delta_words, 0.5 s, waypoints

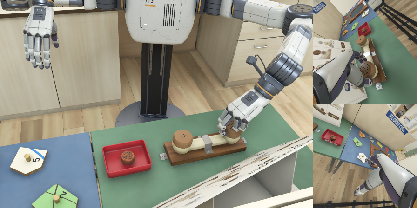R -296 478 759, 0 100 0, -1 0 -100, 96, tips 15 -12 123, 21 106 124, 4 106 125, -13 107 122, -28 104 102. L 269 621 618, 1 100 1, 90 -1 44, 64, tips 15 -7 124, 24 -86 125, 6 -86 125, -10 -39 64, -22 -40 57. Camera 701, 3 66 75, 100 -5 0

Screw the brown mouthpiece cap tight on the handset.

R right 0 L left 1 ccw 46 close 1t500500500i500500500m500500500r500499501l500500502
